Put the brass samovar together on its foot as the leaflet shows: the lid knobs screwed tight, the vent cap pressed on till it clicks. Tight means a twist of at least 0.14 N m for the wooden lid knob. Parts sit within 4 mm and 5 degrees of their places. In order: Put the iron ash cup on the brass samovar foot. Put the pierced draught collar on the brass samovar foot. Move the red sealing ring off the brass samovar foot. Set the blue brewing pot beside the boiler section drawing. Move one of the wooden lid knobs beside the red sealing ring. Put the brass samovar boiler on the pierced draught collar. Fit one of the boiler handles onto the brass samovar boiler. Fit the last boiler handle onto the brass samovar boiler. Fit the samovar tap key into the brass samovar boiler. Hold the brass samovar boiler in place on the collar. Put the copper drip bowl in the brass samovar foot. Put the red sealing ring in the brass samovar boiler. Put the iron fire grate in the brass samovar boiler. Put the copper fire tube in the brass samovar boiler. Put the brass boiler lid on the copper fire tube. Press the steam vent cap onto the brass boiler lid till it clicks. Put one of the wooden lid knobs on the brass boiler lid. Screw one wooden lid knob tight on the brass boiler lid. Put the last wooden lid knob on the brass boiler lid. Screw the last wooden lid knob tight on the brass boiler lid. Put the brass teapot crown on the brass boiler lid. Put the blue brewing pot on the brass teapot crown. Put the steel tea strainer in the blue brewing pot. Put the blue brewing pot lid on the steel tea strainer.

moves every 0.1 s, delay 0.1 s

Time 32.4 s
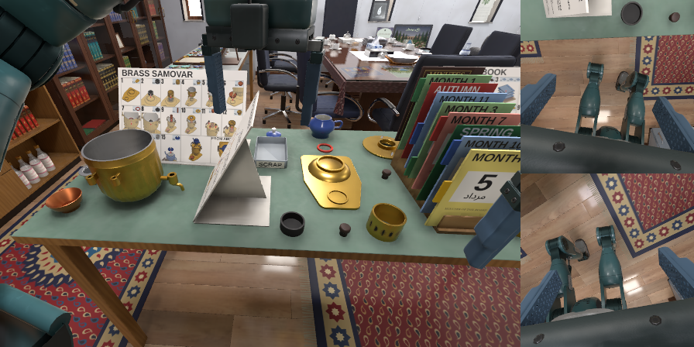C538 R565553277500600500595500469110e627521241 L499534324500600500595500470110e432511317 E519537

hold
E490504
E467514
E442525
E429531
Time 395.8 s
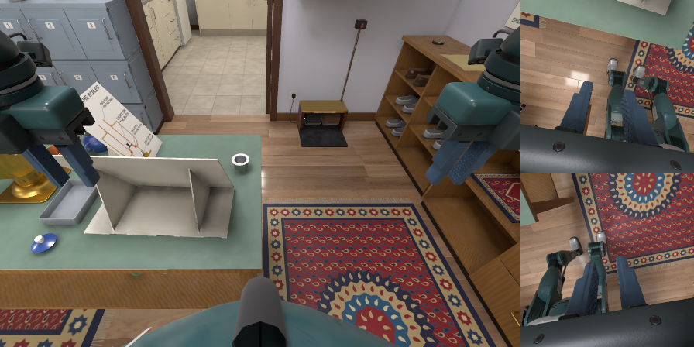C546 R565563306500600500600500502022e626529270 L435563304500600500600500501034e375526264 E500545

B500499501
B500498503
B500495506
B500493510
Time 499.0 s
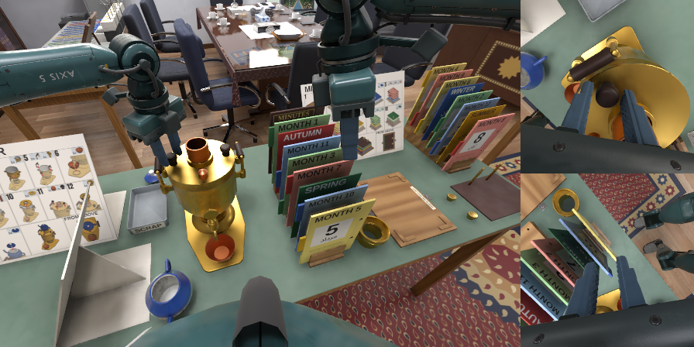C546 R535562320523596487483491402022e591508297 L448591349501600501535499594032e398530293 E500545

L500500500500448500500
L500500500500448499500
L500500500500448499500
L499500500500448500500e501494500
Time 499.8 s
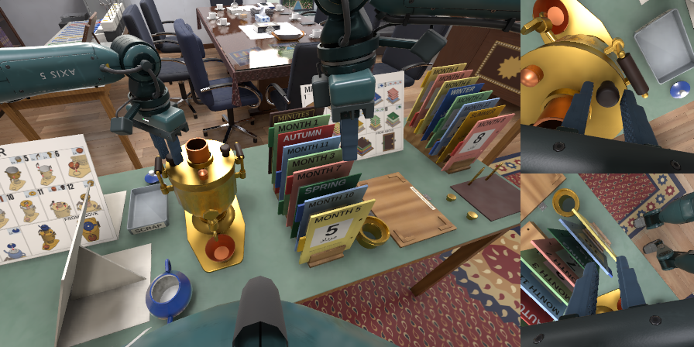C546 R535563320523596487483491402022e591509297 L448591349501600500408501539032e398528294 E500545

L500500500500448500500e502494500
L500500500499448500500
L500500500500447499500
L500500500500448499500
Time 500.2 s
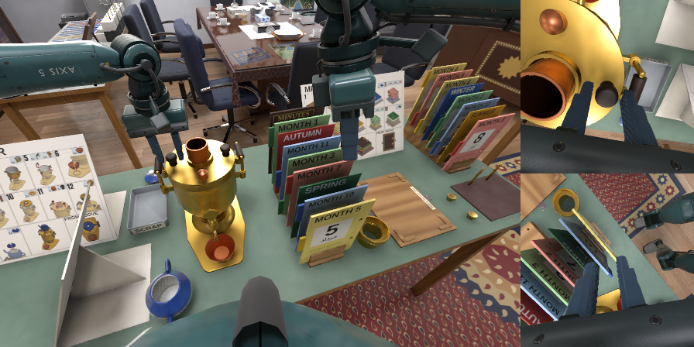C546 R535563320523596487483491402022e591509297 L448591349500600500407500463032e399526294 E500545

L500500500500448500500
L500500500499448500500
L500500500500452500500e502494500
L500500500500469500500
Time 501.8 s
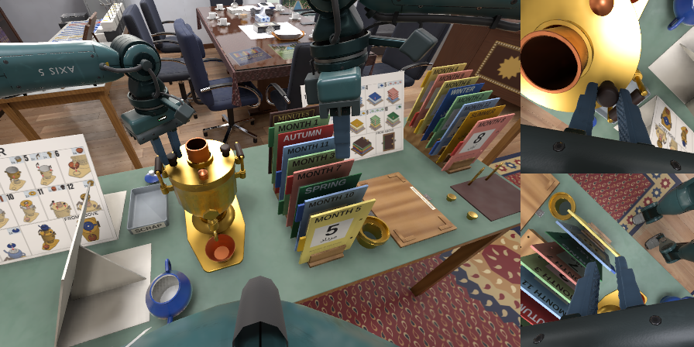C546 R532563321523596484469492405018e588508298 L448591349501600500426500433023e399526294 E500545

R488503505500519498500 L500501500500552500500
R487503505499519498500e486497504 L500501500501553501500
R487502505499519499500 L500501500501553501500
R488503505499519499500 L500501500500552501500
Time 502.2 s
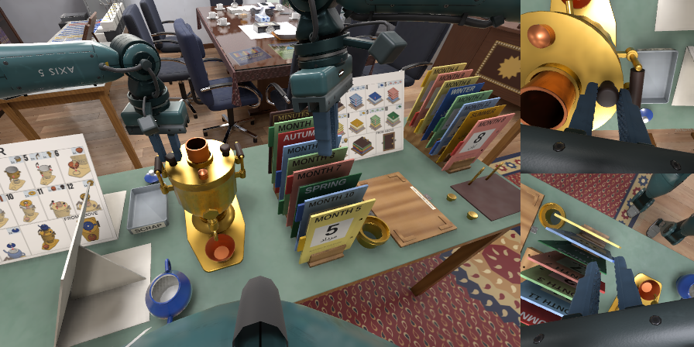C546 R527564323520595477444492418018e582508300 L448591349501600501400501504023e399527293 E500545

R488504505499519499503 L500501500500552501500
R487504505499519499500 L500501500500552501500
R487504505499519499493 L500501500500552501500
R487504505498518499500 L500501500500552500500
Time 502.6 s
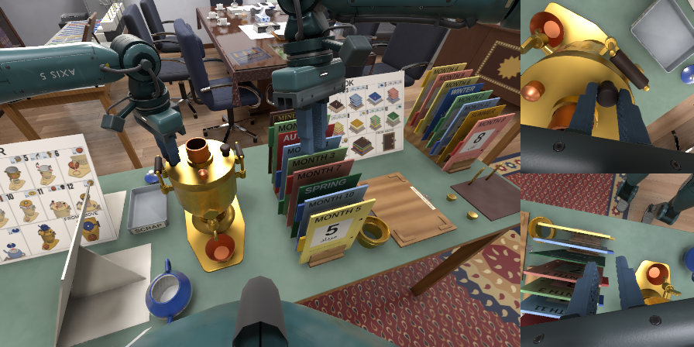C546 R521566326514594469420492440019e577509302 L448591349500600500438500578023e398529294 E500545

R487505505498518499500 L500501500501553500500e499502500
R487505505498519500500 L500501500501552500500
R487505505498519500500 L500501500501552501500
R487506505498519500500 L500501500500553501500
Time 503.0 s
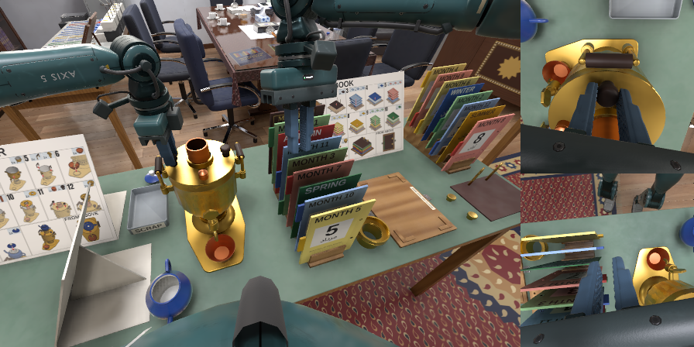C546 R516568327506593464408492462014e574510304 L448591349501600500500500600023e398530294 E500545

R486506505498519500500 L500501500500553500500
R486506506498518501503 L500501500500552500500e500500500
R486506506497518501497 L500501500500552500500
R487507506497519501500 L500501500501552501500
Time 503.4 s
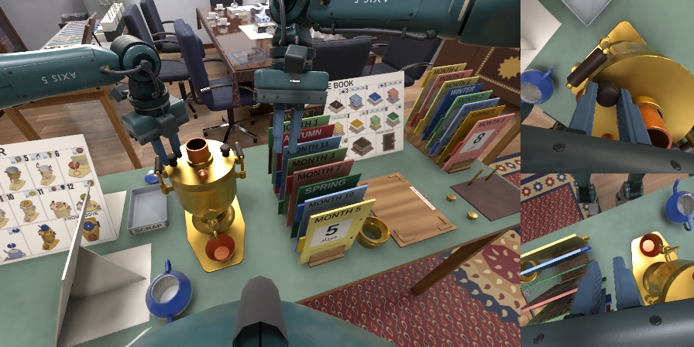C546 R509570330494592460401490492015e571513305 L448591349501600500577499564023e398531294 E500545

R487507506497518501500 L500501500501553501500
R490505505498514501500 L500501500500552500500
R492503503499510501500 L500501500500552500500
R496502501499506501500 L500501500500552501500
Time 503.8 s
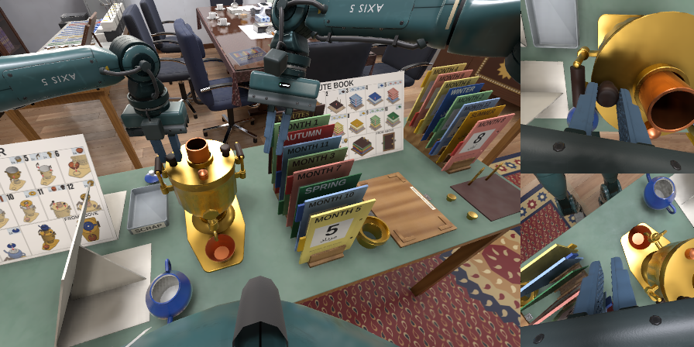C546 R505573332485590459402490514011e570515306 L448591349501600500600499493023e397533294 E500545

L500501500500549501500e502498501
Re499497499 L500501500500531501500
L500501500500512501500
hold
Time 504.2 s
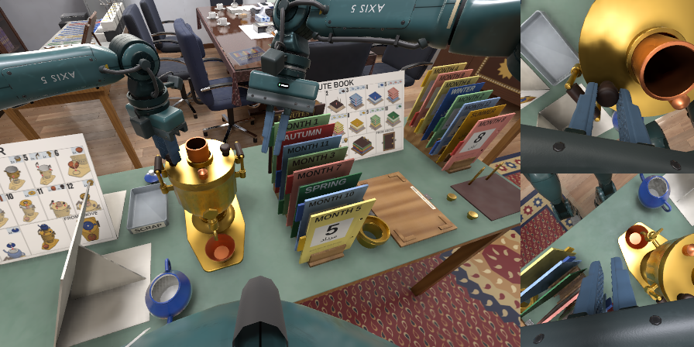C546 R504573332483590459402489516011e570514306 L448591349501600500586499448023e397532294 E500545

hold
L500501500500500500514
L500501500500500500509
hold
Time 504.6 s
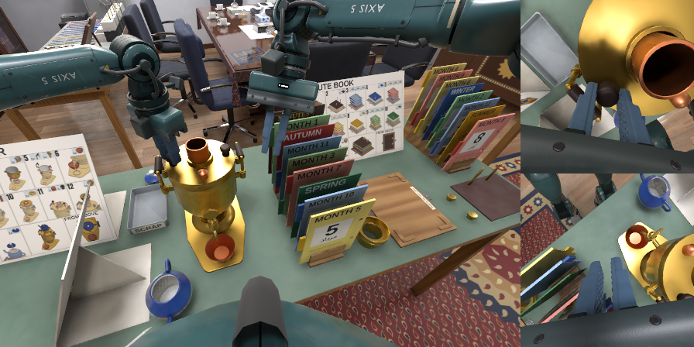C546 R504573332483590459402489516011e570514306 L448591349501600500585499448028e397532294 E500545

hold
L500499501501496500500
L500499501500478500500
L500499500500459500500
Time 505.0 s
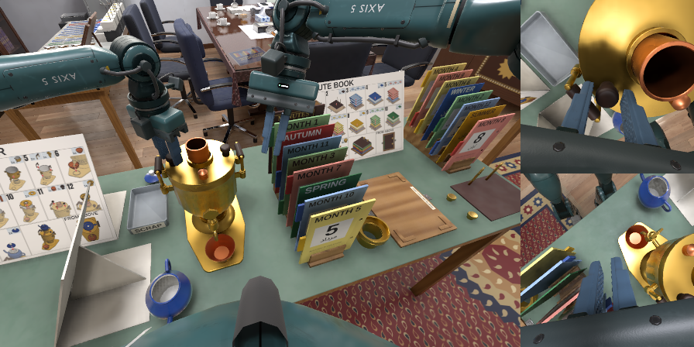C546 R504573332483590459402489516011e570514306 L448591349501600500588499453032e397532294 E500545

L500499500500449500500
L500499500500448500500
L500500500500448499500
L500500500500448499500
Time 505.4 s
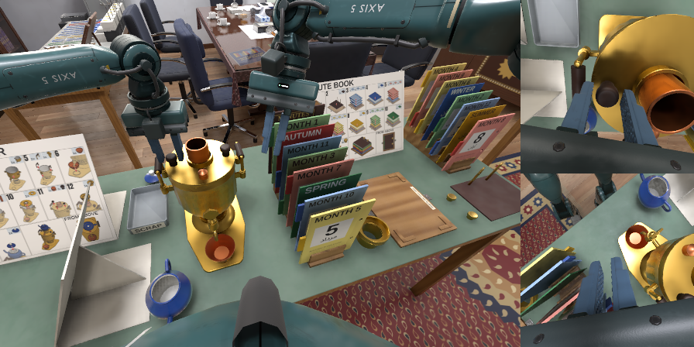C546 R504573332483590459402489516011e570514306 L448591349501600500594499533032e398532294 E500545

L500500500500447499500
L500500500500447500500e501495500
L500500500499448500500
L500500500499448499500
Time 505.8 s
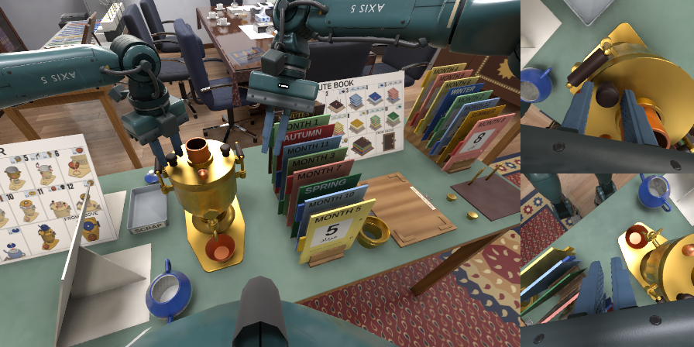C546 R504573332483590459402489516011e570515306 L448591349500600501553499585032e398531294 E500545

L500500500500448499500
L500500500500448500500
L500500500500448500500e502493500
L500500500500448500500
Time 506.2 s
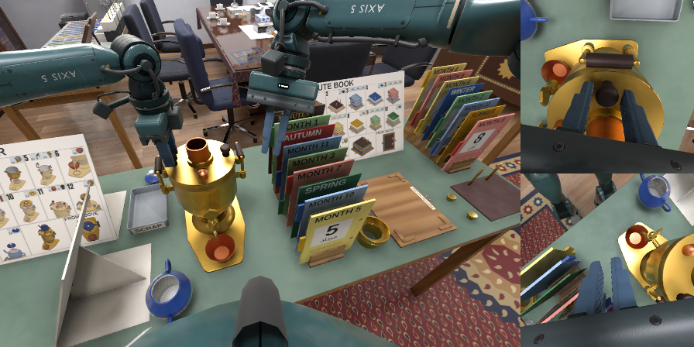C546 R504573332483590459402489516011e570515306 L448591349500600500479500598032e398530294 E500545

L500500500500447499500
L500500500500447499500
L499500500500447500500
L500500500500448500500
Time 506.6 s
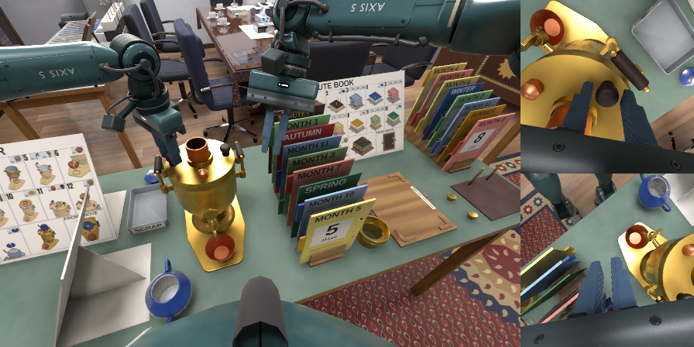C546 R504572332483590459402489516011e570514306 L448591349500600500412500547032e398528294 E500545

L500500500500448500500
L500500500500448499500e501494500
L500500500500448499500
L500500500500448500500
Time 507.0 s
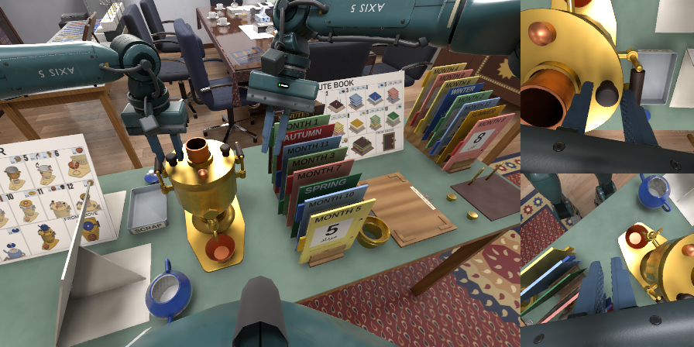C546 R504573332483590459402489516011e570515306 L448591349501600500402501481032e398527293 E500545

L500500500499447500500
L500500500499447499500
L500500500500448499500
L500500500500452500500e502495500
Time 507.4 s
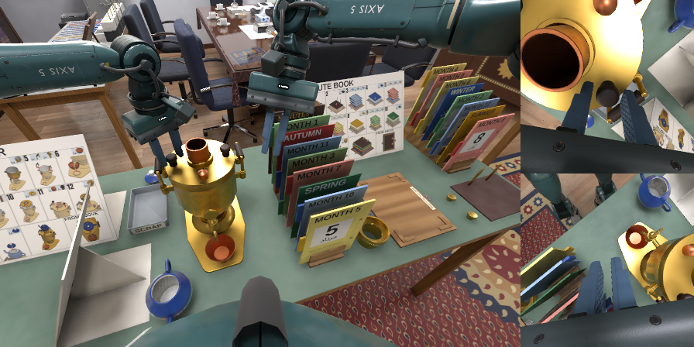C546 R504573332483590459402489516011e570515306 L448591349501600500443500418032e399526293 E500545

L500500500500469500500
hold
hold
L500500500500500500468
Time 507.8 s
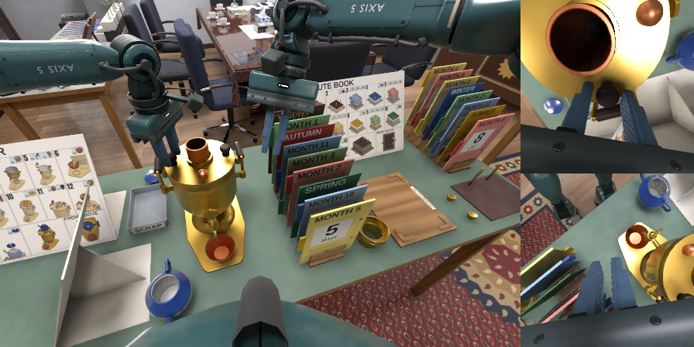C546 R504573332483590459402489516011e570514306 L448591349501600500476500403032e399524293 E500545

hold
hold
hold
R500500501500500500503 L500500500500504500500
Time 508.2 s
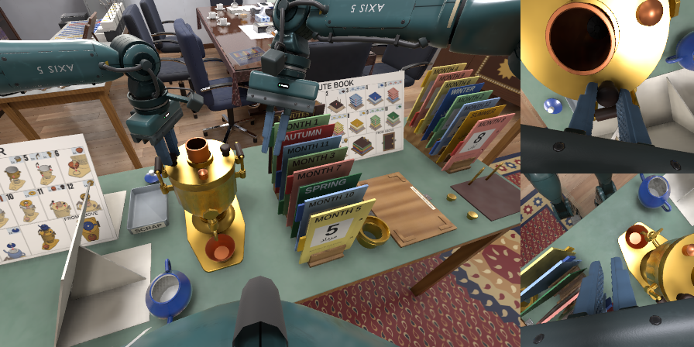C546 R504573332483590459402489516011e570514306 L448591349501600500477500403023e399524293 E500545

R498501502500503500500 L500500500500522500500
R495503502499507500495 L500501500500541500500
R491505503498512501500 L500501500500550501500
R488506505498516502500 L500501500500552501500
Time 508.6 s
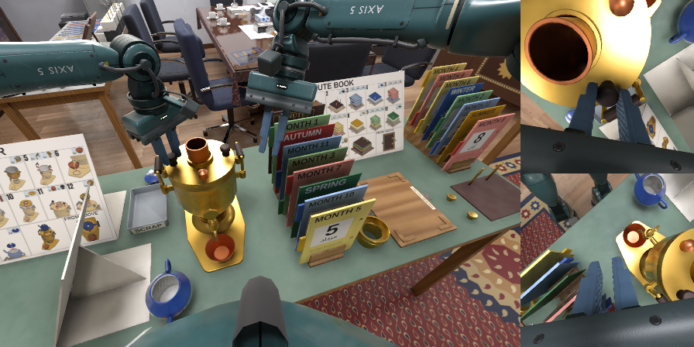C546 R503574332480589460403489523009e570515306 L448591349501600500440501420023e399525293 E500545

R487507507497518502500 L500501500500552501500e500501500
R487508507497518501500 L500502500500552500500
R487507507497518501500 L500502500500552501500
R487506507497518502500 L500501500500552501500
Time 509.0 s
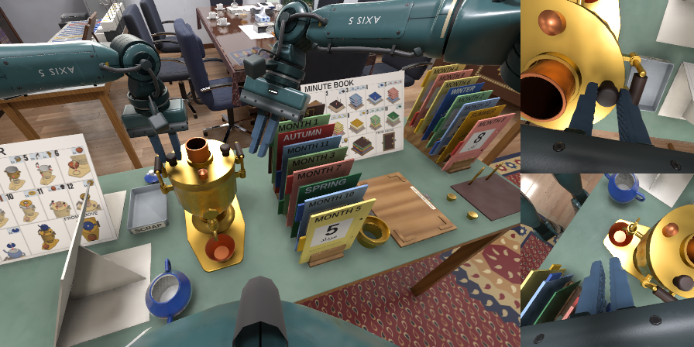C546 R497577335467587463414489550008e570517307 L448591349501600500400501493023e399527294 E500545

R488507507497518502503 L500501500500553501500
R488507507498518502503 L500501500500553501500
R488507507498518501503 L500501500500552500500e500500500
R488507508497518501496 L500501500500552500500
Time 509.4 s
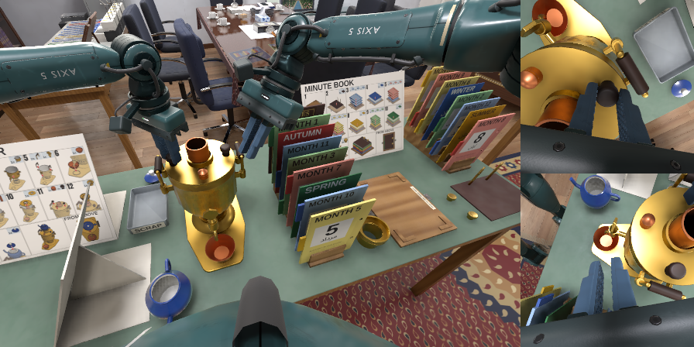C546 R492579338457585469429490570012e571518307 L448591349500600500418500557023e398529294 E500545

R487507507497517502500 L500501500501552501500
R487507507497518502500 L499501500501552500500
R488507508498518502500 L499501500501553500500
R488507508498518501500 L500501500500552501500
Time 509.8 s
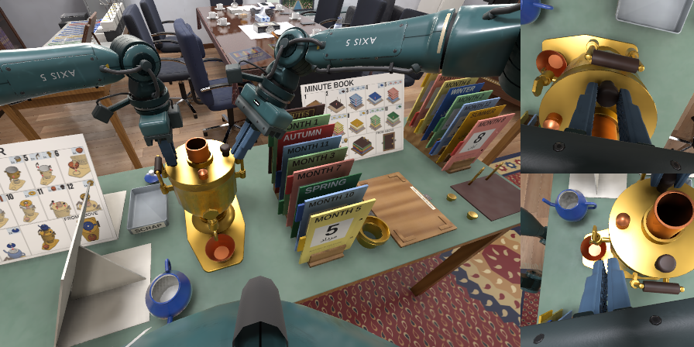C546 R486582341449583478450492586004e571519307 L448591349501600500481500598023e398529294 E500545

R488507508497518501500 L500501500500552501500
R488506508497518502495 L500501500501553501500e500500500
R489507508498517502500 L500501500500552500500
R488507508498518502500 L500501500500552500500
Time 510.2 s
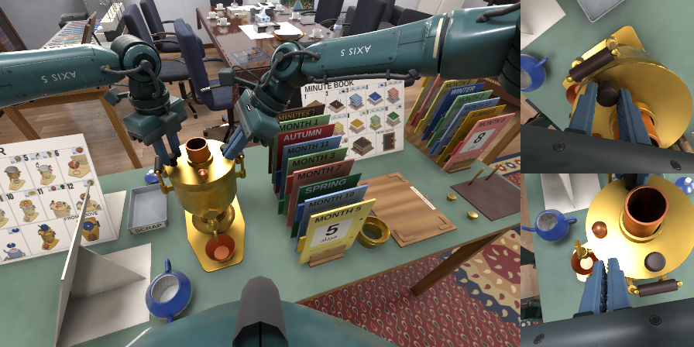C546 R481585344443581489475495597000e570518307 L448591349500600500555499583023e398531294 E500545

R488507508497518501500 L500501500500552500500
R489506507497517501500 L500501500500553500500
R492505506498513501500 L500501500500552500500
R495504504499509501500 L500501500501552501500e500499500
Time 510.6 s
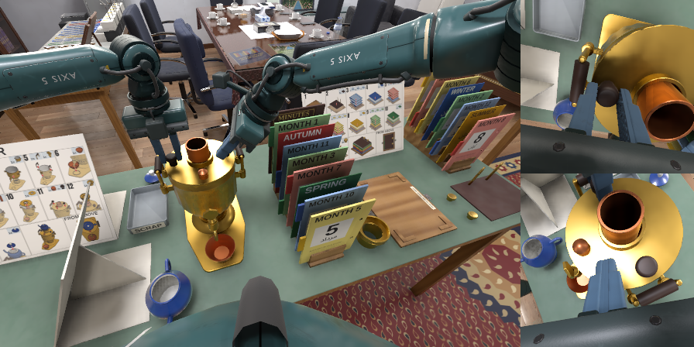C546 R477588347440580501500499600000e567516307 L448591349501600500598499521023e397532294 E500545

R497501503500505501500 L500501501501552501500
R499500501500502500500 L500501500500549501500
L500501500500531501500
L500501500500512500500
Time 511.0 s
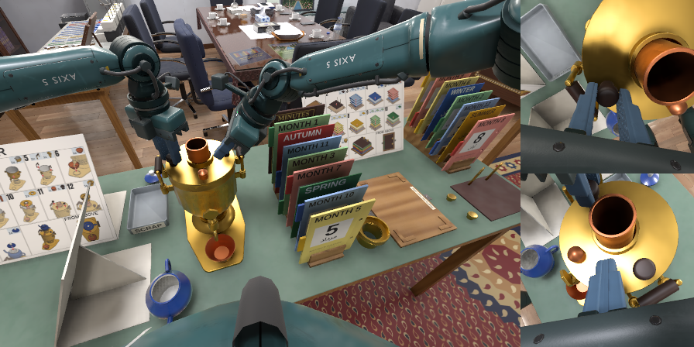C546 R475589348440580504506500600000e565515307 L448591349501600500588499452023e397533294 E500545

hold
hold
L500501500500500500515
L500501500500500500509
